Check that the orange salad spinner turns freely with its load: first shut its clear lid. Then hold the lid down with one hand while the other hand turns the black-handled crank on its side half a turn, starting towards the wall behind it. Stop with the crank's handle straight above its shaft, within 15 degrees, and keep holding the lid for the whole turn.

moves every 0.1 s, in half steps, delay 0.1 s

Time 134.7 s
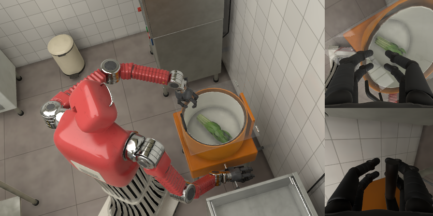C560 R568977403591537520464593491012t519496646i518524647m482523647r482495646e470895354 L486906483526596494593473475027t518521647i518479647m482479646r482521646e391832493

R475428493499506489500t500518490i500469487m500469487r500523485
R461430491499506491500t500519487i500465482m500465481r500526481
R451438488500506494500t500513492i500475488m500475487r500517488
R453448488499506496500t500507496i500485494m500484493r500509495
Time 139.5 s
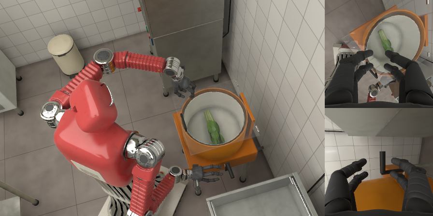C560 R518940392596526508475597494056t518465646i518536646m482536646r482464646e423884327 L484880484526596494593473475027t518521647i518479647m482479646r482521646e388817498

hold
hold
hold
hold
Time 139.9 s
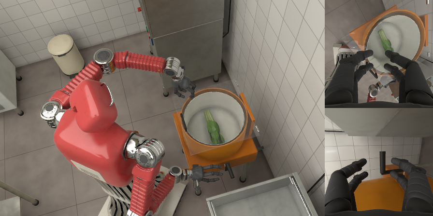C560 R518941392596526508475597494056t518465646i518536646m482536646r482464646e423884327 L484880484526596494593473475027t518521647i518479647m482479646r482521646e388817498

done
